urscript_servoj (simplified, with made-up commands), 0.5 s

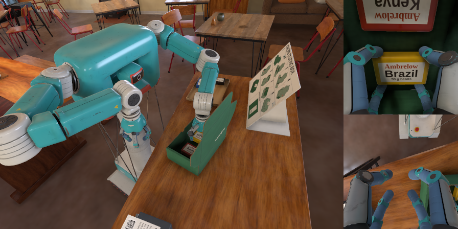R joints 86 66 -73 128 102 -86 37, 337 -207 173, -9 0 -100, 73 68 -6, 39, tips 0 -26 123, 26 0 123, 0 26 123, -27 0 123. L joints 71 21 -69 79 71 -88 113, 472 42 23, -1 0 -100, -72 -70 0, 77, tips 0 46 123, 45 0 123, 0 -45 123, -44 0 123. Torso joints 407. Base. Camera 768 -484 719, -49 56 -67, 79 60 -8
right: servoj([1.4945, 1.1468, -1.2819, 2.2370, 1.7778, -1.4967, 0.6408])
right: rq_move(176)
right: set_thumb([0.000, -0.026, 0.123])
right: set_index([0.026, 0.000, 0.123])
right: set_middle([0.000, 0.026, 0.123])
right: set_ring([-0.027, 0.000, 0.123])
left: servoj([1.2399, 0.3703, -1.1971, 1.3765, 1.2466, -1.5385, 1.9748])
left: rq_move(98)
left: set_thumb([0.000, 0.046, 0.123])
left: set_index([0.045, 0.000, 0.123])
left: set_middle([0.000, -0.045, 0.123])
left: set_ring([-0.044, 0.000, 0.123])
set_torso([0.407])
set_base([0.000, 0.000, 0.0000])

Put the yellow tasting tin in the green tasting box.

right: rq_move(177)
left: servoj([1.3157, 0.4020, -1.1719, 1.4268, 1.3206, -1.6042, 2.0092])
left: rq_move(60)
left: set_thumb([0.000, 0.056, 0.123])
left: set_index([0.056, 0.000, 0.123])
left: set_middle([0.000, -0.056, 0.123])
left: set_ring([-0.056, 0.000, 0.123])
